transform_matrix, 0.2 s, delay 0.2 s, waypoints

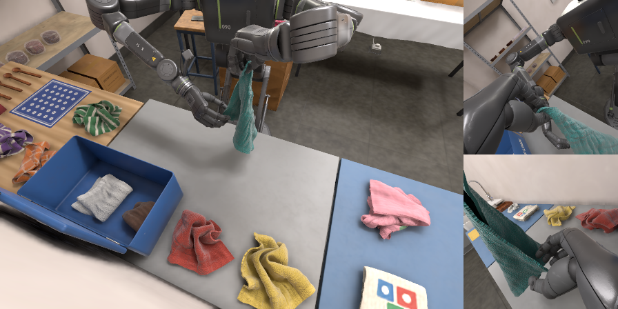R 478 59 982, -25 83 -50, 96 29 0, 33, tips 15 23 124, 21 71 125, 4 71 125, -13 71 122, -27 73 110. L 493 124 1181, -21 -27 -94, 56 75 -34, 0, tips 14 -39 125, 19 -52 126, 5 -51 126, -13 -48 121, -27 -49 109. Base. Camera 969 207 1514, -53 -14 -84, -25 97 0
right matrix: -0.148 0.956 -0.252 0.478 0.475 0.293 0.830 0.059 0.867 0.003 -0.498 0.982; gripper: 0.033; thumb: 0.015 0.023 0.124; index: 0.021 0.071 0.125; middle: 0.004 0.071 0.125; ring: -0.013 0.071 0.122; little: -0.027 0.073 0.110
left matrix: -0.800 0.562 -0.208 0.493 0.600 0.752 -0.275 0.124 0.002 -0.345 -0.939 1.181; gripper: 0.000; thumb: 0.014 -0.039 0.125; index: 0.019 -0.052 0.126; middle: 0.005 -0.051 0.126; ring: -0.013 -0.048 0.121; little: -0.027 -0.049 0.109
base: 0.000 0.000 0.000

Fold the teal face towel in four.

right matrix: -0.148 0.957 -0.251 0.475 0.474 0.291 0.831 0.070 0.868 0.004 -0.497 0.977; index: 0.021 0.072 0.125; middle: 0.004 0.070 0.125; ring: -0.012 0.070 0.122; little: -0.028 0.073 0.110
left matrix: -0.804 0.557 -0.207 0.493 0.595 0.755 -0.275 0.124 0.003 -0.345 -0.939 1.181; thumb: 0.018 -0.064 0.115; index: 0.020 -0.038 0.120; middle: 0.005 -0.043 0.122; ring: -0.013 -0.047 0.121
base: -0.001 0.000 0.000
